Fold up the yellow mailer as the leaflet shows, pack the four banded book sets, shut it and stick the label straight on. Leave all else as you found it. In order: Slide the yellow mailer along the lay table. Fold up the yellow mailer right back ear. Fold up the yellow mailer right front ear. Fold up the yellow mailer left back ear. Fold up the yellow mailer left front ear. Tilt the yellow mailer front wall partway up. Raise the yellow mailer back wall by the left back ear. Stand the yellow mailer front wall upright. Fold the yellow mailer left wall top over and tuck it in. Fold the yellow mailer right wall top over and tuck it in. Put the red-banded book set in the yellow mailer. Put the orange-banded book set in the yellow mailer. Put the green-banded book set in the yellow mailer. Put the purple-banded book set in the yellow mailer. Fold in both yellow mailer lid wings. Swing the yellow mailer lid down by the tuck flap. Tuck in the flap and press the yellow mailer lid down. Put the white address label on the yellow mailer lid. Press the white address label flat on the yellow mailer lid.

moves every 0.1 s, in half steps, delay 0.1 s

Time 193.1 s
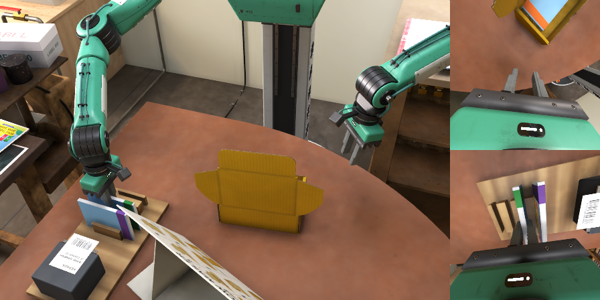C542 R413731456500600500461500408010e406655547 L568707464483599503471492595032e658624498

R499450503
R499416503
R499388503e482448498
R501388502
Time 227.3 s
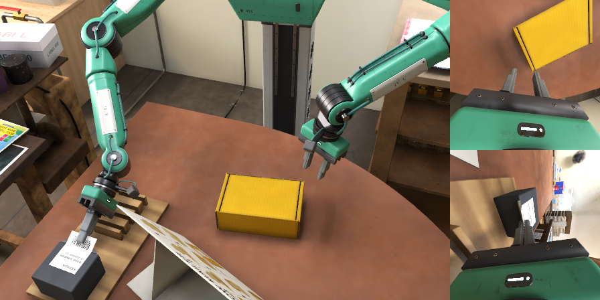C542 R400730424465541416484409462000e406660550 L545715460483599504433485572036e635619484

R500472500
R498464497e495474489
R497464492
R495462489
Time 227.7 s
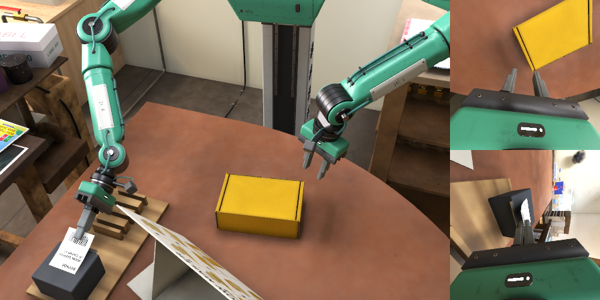C542 R399725423465542416484409461000e404656550 L545715460483599504433485572036e635619484

R497454492
R499448498
R499464503
R501486504
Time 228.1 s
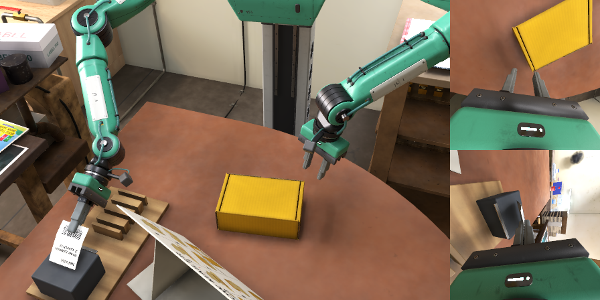C542 R399716422465542416484409461000e402650550 L545715460483599504433485572036e635620484

hold
hold
hold
hold
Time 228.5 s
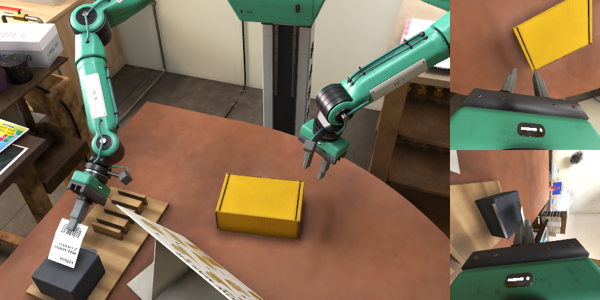C542 R399716422465542416484409461000e401650550 L545715460483599504433485572036e635620484

R512496528500498500500
R525494558
R541492584500496500500e461492549
R559494593500494500500e461490553
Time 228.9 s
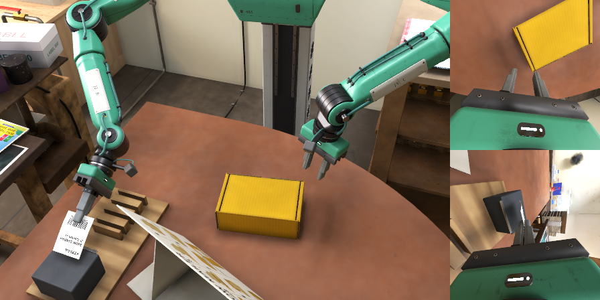C542 R402715430466542416484409461000e398649554 L545715460483599505433485572036e635620484

R581496583500494500500e476500539
R599498566500494500500e492510517
R611500548500494500500e507512495
R614500538500494500500e516516481
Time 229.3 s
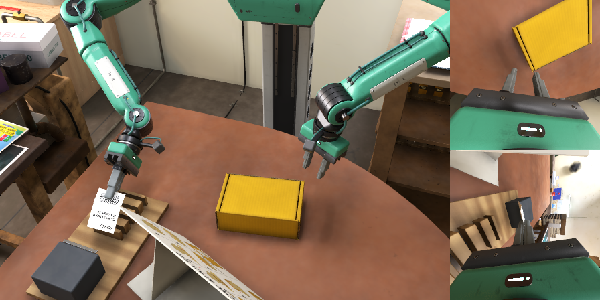C542 R420714446470542415486409460000e392648563 L545714460483599504433485572036e635620484

R615500533500494500500e523520474
R616500534500494500500e529522468
R616500534500494500500e534526465
R616500532e539528461
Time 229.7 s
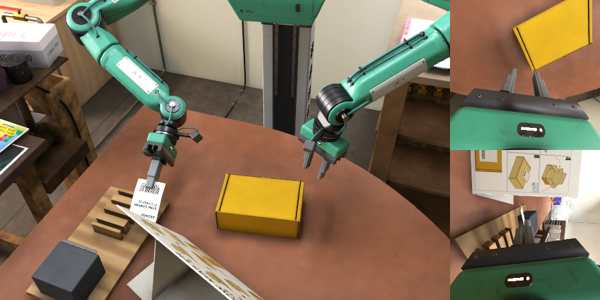C542 R445715453473542413488409460000e396652559 L545715460483599504433485572036e635619484

R615500530500496500500e542528459
R615500533500494500500e547528458 L498498501
R613500534500494500500e550530460 L483500500499494498500
R613498534500494500500e557530459 L466500497499488496500
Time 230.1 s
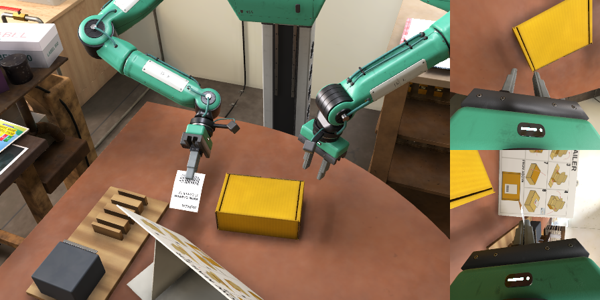C542 R473715460477542412489409459000e407660548 L544715460484599504431486571036e633620483

R615500533499494498500e564534459 L449504494501482494500
R614502531499494498500e567532459 L438506492501478494500
R614506531500494500500e575534461 L434506492500478493500
R607510528500494500500e577534467 L434506492498478494500
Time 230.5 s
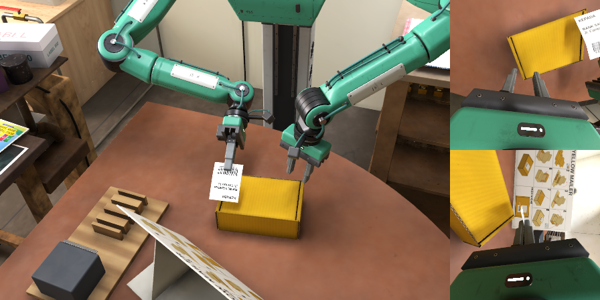C542 R495715466481542412490409459000e418665542 L534716458487599503422488562036e624620480

R572524513500496500500 L434506492498476494500
R535536498 L436506491498476494500
R510536493500498500500 L436506491500476493500e421506491
R500530500e507512503 L434506492501478494500
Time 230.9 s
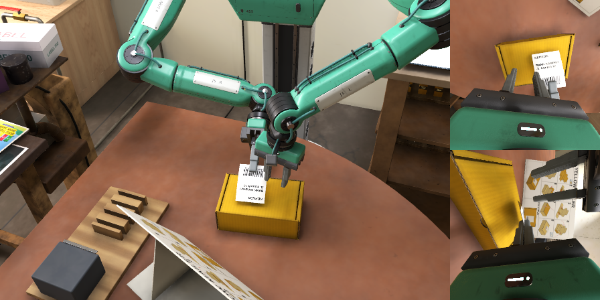C542 R508722468483542411492409458000e431673537 L518718456493600501411493545036e603621476

R498528508491500501500e509514506 L437512493501478494500
R501528512481500504500 L444522493498476494500
R503530515476500504500 L462544497498476494500
R504522512478498503500 L479552498498478494500
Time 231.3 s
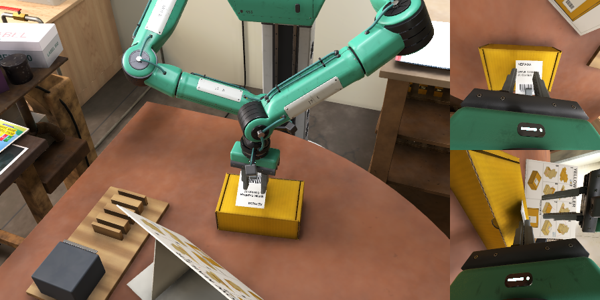C542 R508728469482534408493406467000e433676538 L507722454497600500405497531036e591623476

R502516511483498504500 L493548500499482496500
R501510504488500504500 L498536501501488497500
L501530502499494498500
L502526503
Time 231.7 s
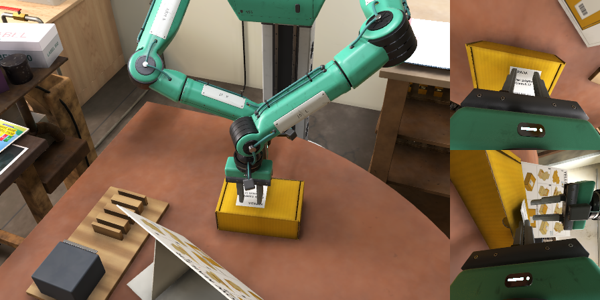C542 R509732470482523404496403478000e435681540 L505732454501600500402500519036e584631477

L502520503
R499498503500500500510 L501514502
R499498503500500500507
R501498504
